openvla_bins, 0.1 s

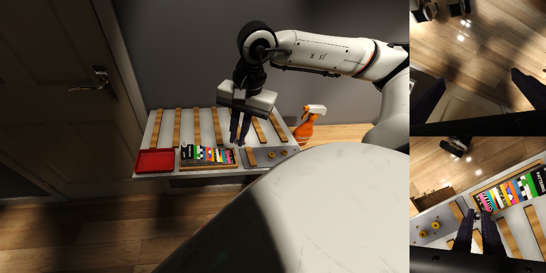R 96 9 483, 1 70 72, -86 -36 37, 15. L -404 130 156, 0 70 72, -76 47 -45, 128. Base. Head -40 46. Camera 457, 0 -70 -72

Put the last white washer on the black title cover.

106 130 126 128 128 128 17 128 128 128 128 128 128 255 128 128 128 128 128
